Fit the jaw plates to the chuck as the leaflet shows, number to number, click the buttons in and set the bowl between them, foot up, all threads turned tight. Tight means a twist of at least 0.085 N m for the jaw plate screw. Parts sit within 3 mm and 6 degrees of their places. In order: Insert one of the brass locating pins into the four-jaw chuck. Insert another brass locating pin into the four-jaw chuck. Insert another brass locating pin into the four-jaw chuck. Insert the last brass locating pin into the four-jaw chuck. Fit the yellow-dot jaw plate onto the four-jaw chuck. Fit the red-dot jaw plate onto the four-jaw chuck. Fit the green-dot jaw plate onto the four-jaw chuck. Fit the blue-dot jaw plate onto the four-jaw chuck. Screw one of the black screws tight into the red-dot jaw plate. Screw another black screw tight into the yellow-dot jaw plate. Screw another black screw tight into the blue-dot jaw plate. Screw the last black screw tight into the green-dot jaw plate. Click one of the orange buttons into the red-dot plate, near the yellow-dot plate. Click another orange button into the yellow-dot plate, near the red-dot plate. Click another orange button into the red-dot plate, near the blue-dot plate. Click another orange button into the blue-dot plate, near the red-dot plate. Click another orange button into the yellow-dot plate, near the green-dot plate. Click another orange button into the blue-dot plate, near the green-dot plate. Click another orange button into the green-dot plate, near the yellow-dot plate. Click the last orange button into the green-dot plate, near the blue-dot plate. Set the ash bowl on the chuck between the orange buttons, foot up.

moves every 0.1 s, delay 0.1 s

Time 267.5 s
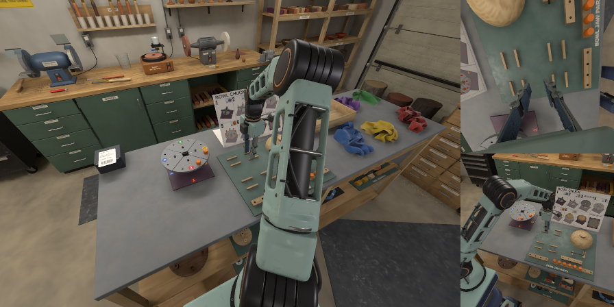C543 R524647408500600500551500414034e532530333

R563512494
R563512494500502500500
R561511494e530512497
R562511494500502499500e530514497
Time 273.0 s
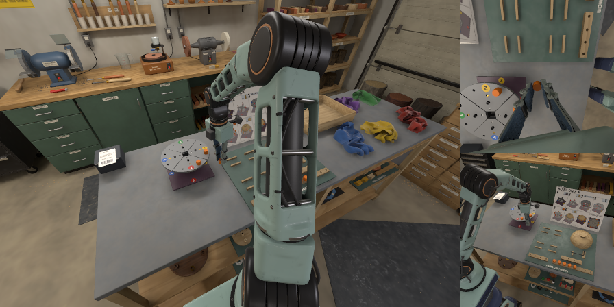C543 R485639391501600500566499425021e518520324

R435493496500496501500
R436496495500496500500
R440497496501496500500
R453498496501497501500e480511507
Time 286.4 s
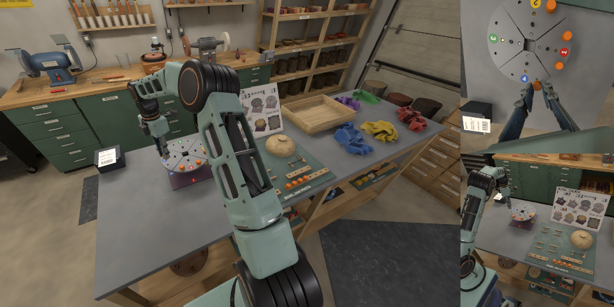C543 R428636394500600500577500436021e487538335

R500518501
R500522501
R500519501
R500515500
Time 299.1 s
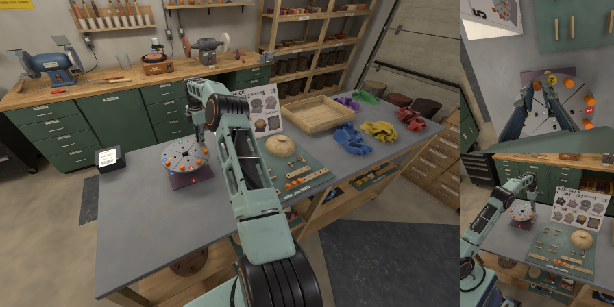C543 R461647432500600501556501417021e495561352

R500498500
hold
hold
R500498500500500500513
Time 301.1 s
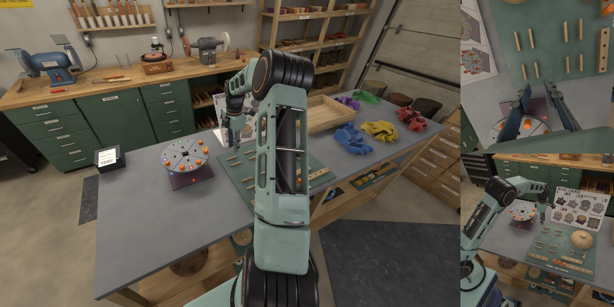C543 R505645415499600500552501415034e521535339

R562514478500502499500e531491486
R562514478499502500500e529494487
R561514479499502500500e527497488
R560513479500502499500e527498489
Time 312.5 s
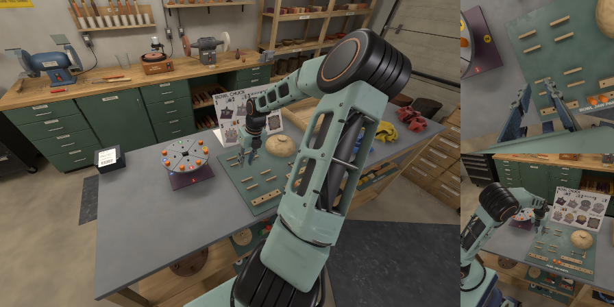C543 R519649393490599506591507541034e549527322

R560515489503480500500e542514482
R560515489503481500500
R559514489503481500500
R559514489503481500500
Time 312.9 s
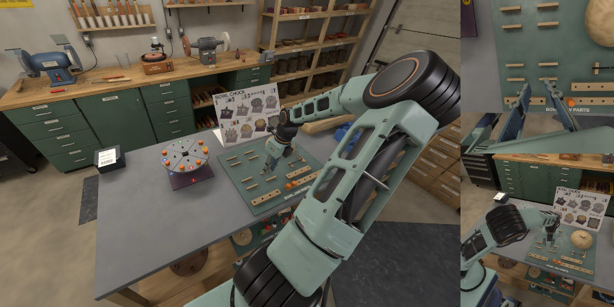C543 R545655388487599507575505566034e566532314

R557513489503482500500
R550512491503484499500
R535508494502488499500
R522505496501492499500e513511491
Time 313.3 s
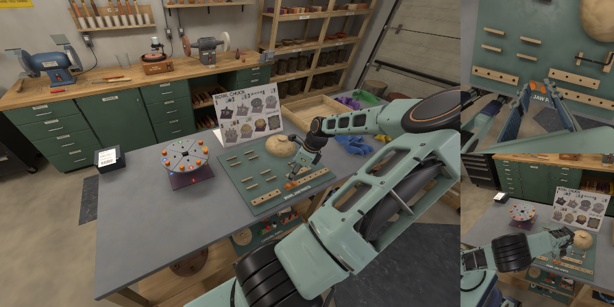C543 R569661383485598508555502584034e580541305

R511503498501496499500
hold
hold
hold
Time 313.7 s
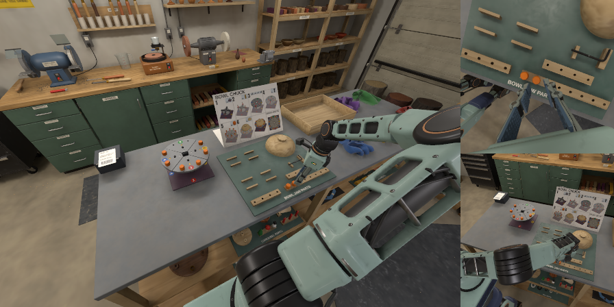C543 R575662382485598508548500588034e584544303

hold
hold
hold
R499507500
R499515501
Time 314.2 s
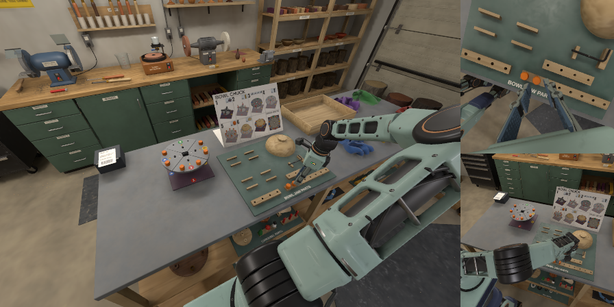C543 R575662382485599508548500587034e584544303

R499518501
R500517500
R500509500
R500503500
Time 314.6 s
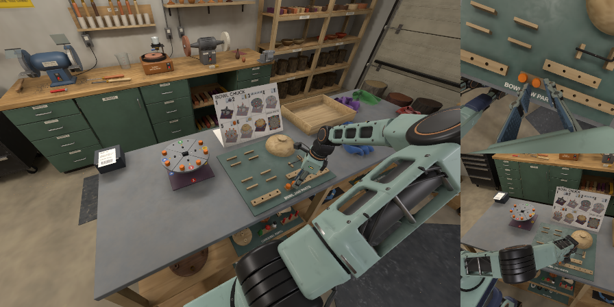C543 R575668382485599508549500587034e585547305

hold
R500500499500500500476
R500500500
hold
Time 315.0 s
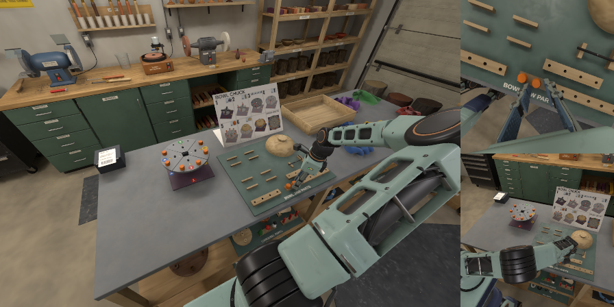C543 R575670382485599508548500587032e585547306

hold
hold
hold
hold
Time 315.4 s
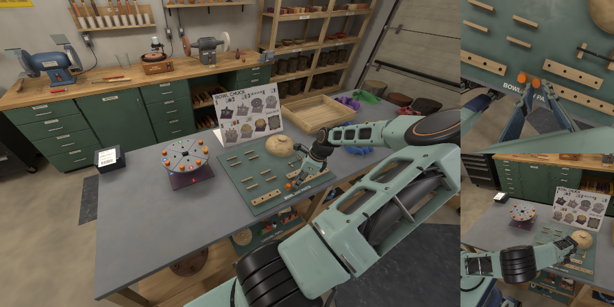C543 R575670382485599508548500587021e585547306

hold
R500489500
R497477501
R483470506
R467470513
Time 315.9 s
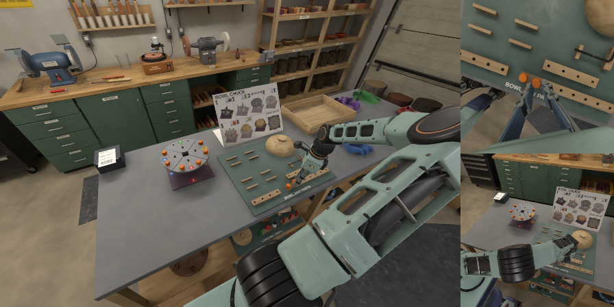C543 R574665382485599509549500587021e584545304

R452475520
R444482524e478491522
R441486524
R441487524
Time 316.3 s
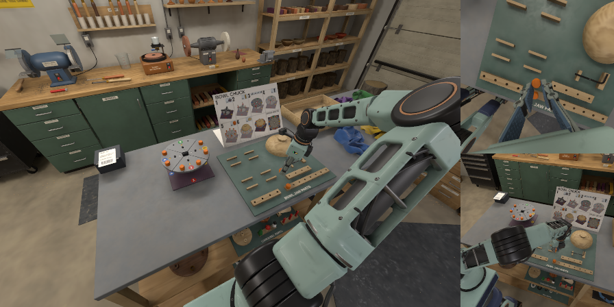C543 R556654390485599508549500587021e575538310

R441486524
R440485525501500501500
R441485525
R441486525e472504525
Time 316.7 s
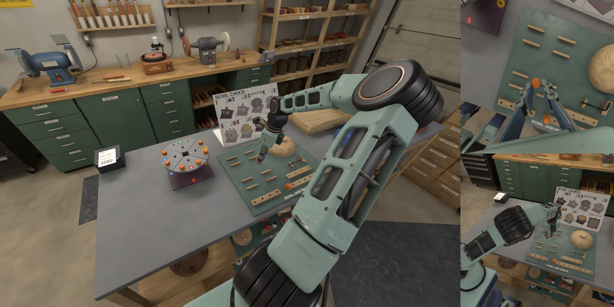C543 R530648401485599508548500587021e563536322

R441486524e471506525
R441486524e468507525
R440485525e465508524
R440486525e463511524
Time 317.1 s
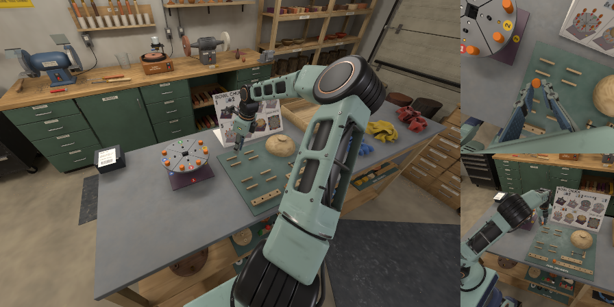C543 R504642412485599508548500588021e549538333

R440489525e462514524
R440491525
R440494525
R440497524
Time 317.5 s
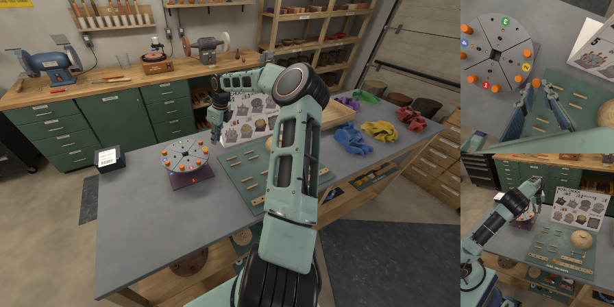C543 R478637423485599507548501588021e532545344

R442498524501501501500
R445499523
R459499518
R472499512
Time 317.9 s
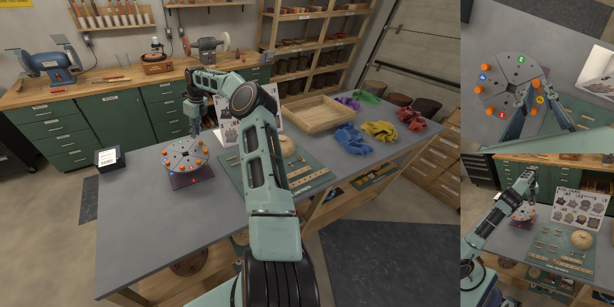C543 R453636433485599507549501587021e508558352

R487499507
hold
hold
hold
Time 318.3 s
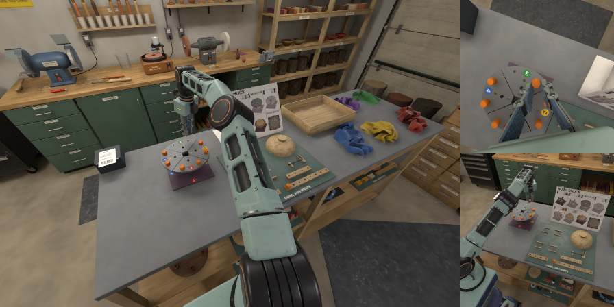C543 R446636436485599508549500587021e499565353

hold
hold
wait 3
R500509500
R500518500
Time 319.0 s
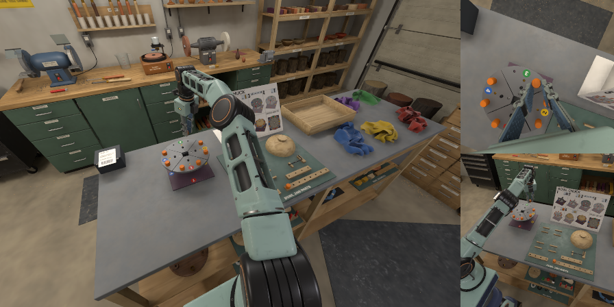C543 R446636436485599508549500587021e499565353

R501521500
R501519499
R500516499
R500512500
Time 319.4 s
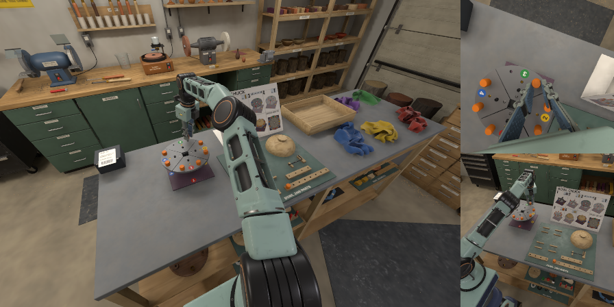C543 R446643436485599508549500587021e500566354

R500506500
hold
hold
R500505501
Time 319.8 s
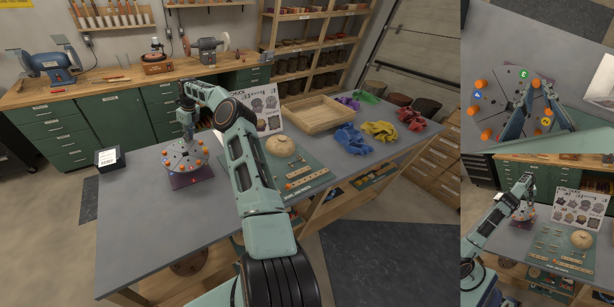C543 R446647436485598509549500587021e501567355

R500509501
R499513501
R499517501
R499517501
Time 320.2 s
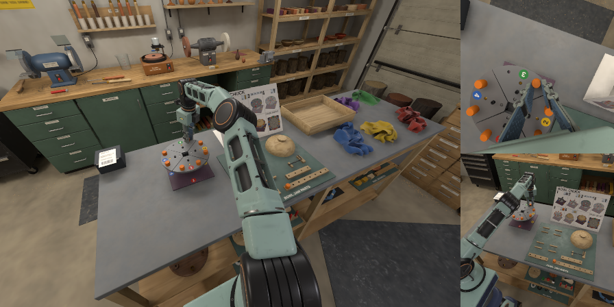C543 R445648437484598509549500587021e500568356

R499515501
R500507501
R500499500
R500498500
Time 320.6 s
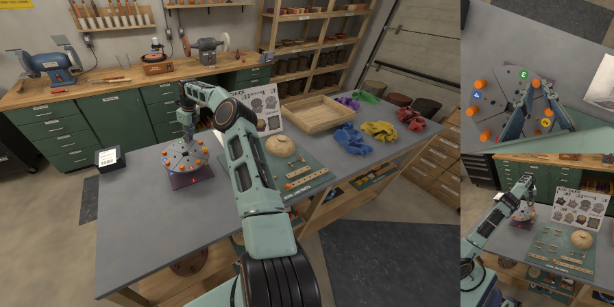C543 R446648436484598509549500587021e501568355

hold
hold
R501497500500500500513
hold
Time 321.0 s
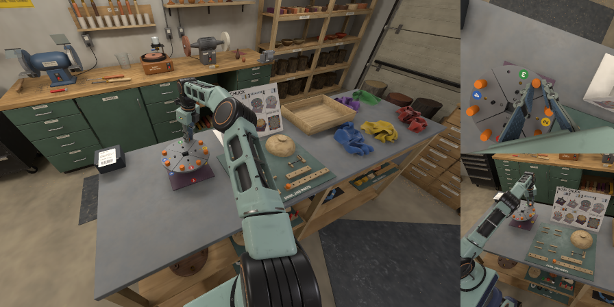C543 R446648436485598509549500587021e501567354

R500499500
hold
hold
hold
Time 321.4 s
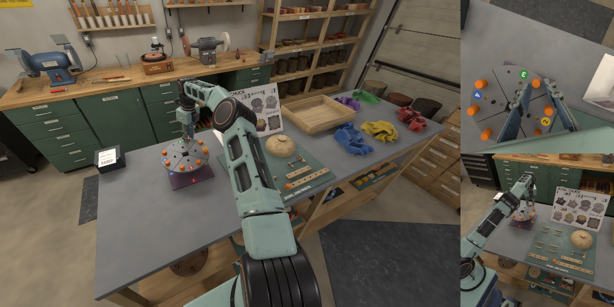C543 R446647436485598509549500587034e500567354

R501489500e502500500
R503480499500501500500e504492498
R516478492499505500500e519476494
R531483484499511499500e535464491
